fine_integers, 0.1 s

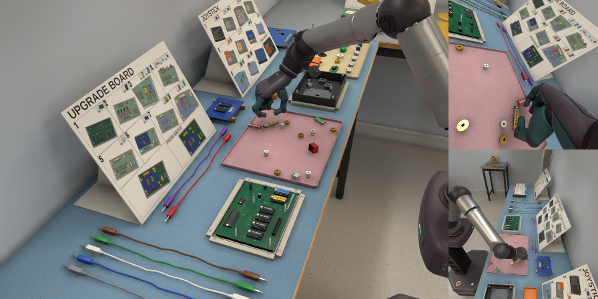R 593 -205 37, 0 0 -100, 78 63 0, 12, tips 17 28 107, 17 66 108, 7 44 74, -10 40 66, -22 39 60. Base. Camera 276 859 693, 33 -75 -57, -92 -39 -3
59319,-20457,3708,-13492,-28333,-8,1161,1750,2827,10665,1736,6615,10753,650,4360,7389,-962,3992,6632,-2161,3871,5965,0,0,0

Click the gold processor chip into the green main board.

59339,-20522,3859,-16407,-26783,37,1152,1754,2872,10677,1731,6531,10768,649,4334,7370,-963,3992,6594,-2145,3873,5974,0,2,1
